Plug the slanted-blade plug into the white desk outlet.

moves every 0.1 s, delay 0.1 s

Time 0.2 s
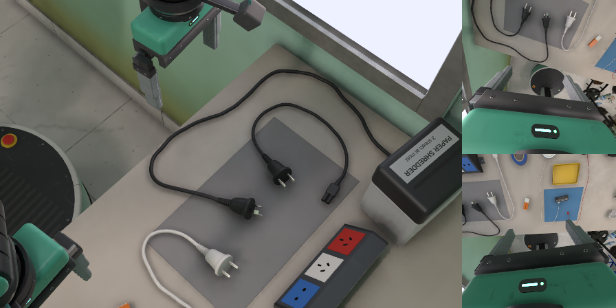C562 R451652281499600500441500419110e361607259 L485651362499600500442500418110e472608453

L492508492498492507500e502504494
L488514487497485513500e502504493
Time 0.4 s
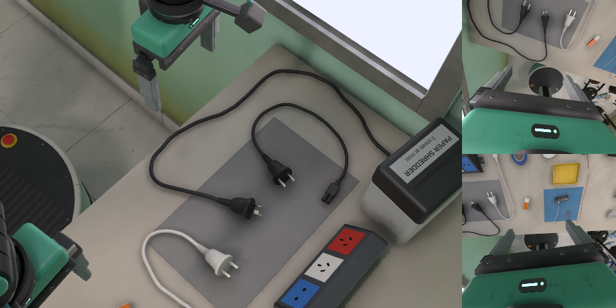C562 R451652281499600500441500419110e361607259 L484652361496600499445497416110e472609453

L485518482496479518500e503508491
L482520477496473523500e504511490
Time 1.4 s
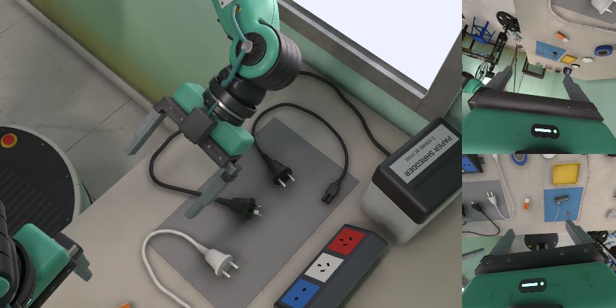C562 R452652281499600500441500419110e361607259 L480672327438553442577528443110e476623442

L533514474511461537500e502518489
L534515480510466533500e501516491
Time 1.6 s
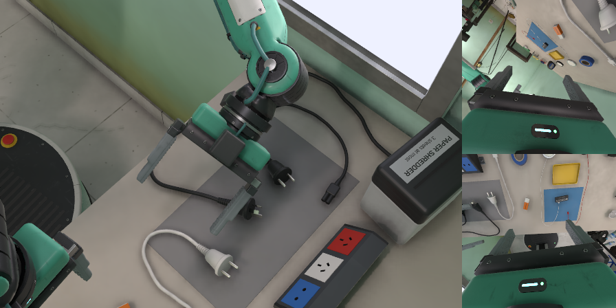C562 R452652281499600500441500419110e361607259 L485674322442544431580548464110e476625441

L532515485508471528500e501516492
L526512490506478522500e501514492
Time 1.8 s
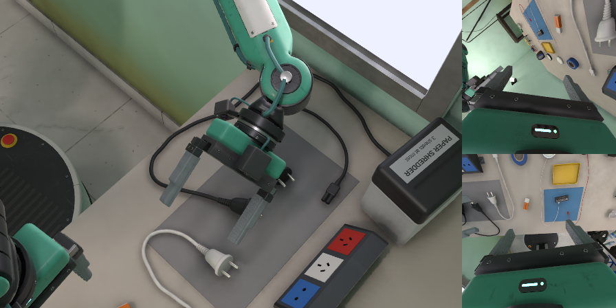C562 R452652281499600500441500419110e361607259 L494678318452535419569572491110e476629439

L519509495504484516500e500509495
L510505498502491509500
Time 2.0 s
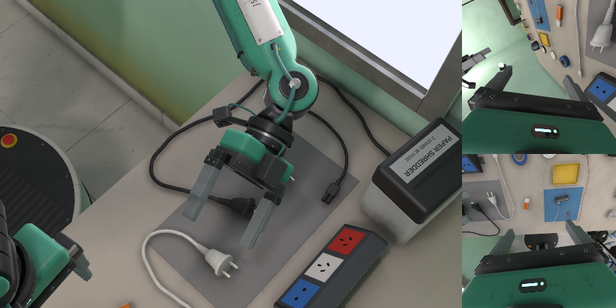C562 R452652281499600500441500419110e361607259 L499681316458532415559581501110e476631438

L503501499501496503500
hold
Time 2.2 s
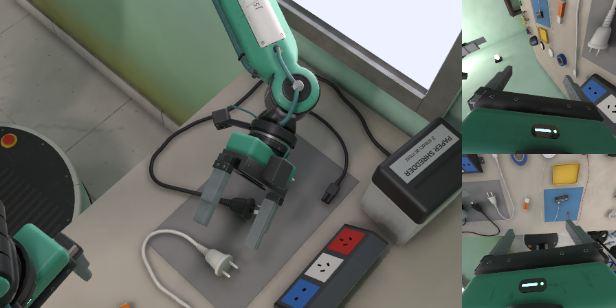C562 R452652281499600500441500419110e361607259 L500681316460531414557582504110e476631438

hold
hold
hold
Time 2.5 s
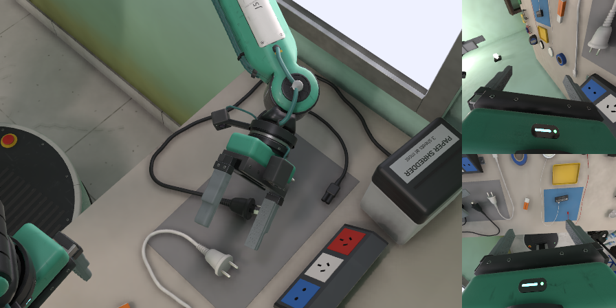C562 R452652281499600500441500419110e361607259 L500681316460532414557582504110e476631438

hold
L497498500
L497497500
hold
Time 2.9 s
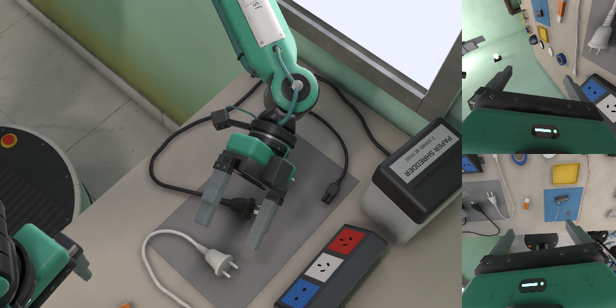C562 R452652281499600500441500419110e361607259 L500681316461532414557582504110e476631438

hold
hold
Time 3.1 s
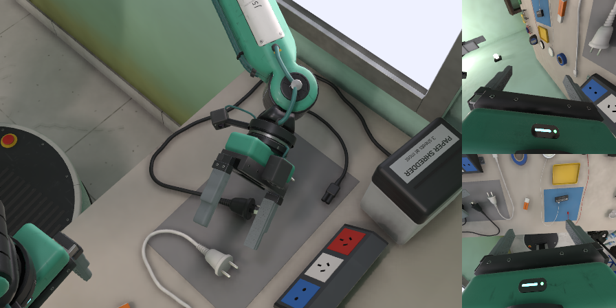C562 R452652281499600500441500419110e361607259 L500681316461532414557582504110e476631438

hold
L500498498500498502500
L503496494501494506500
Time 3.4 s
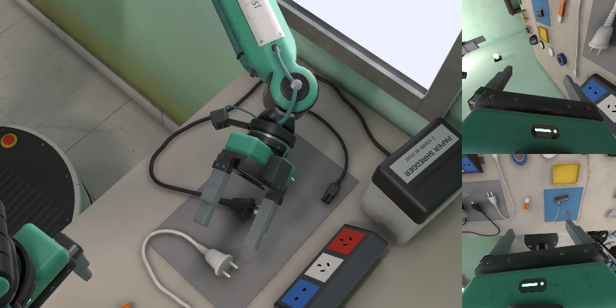C562 R452652281499600500441500419110e361607259 L500681316461531414557582504110e476631438

L506494490502489510500
L509492487503485514500
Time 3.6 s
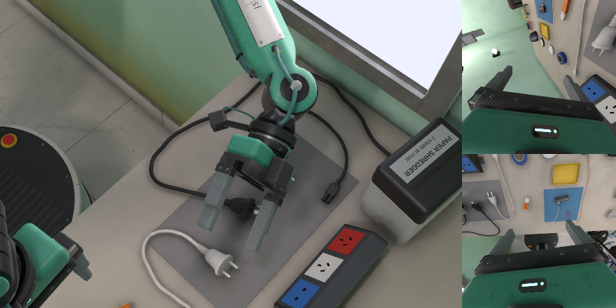C562 R452652281499600500441500419110e361607259 L501680314464530412551586508110e476631438

L512492485503481519500
L516492484504477524500
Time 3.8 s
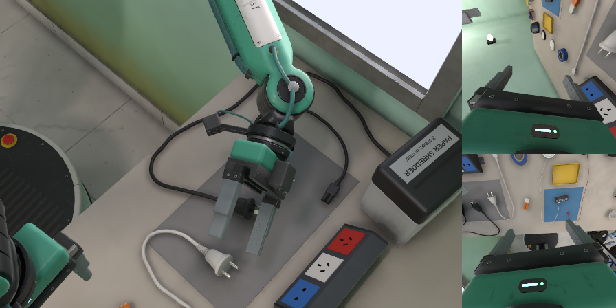C562 R451652281499600500441500419110e361607259 L505678310474527407534592518110e476631438

L519494485504473529500
L521496488504471532500
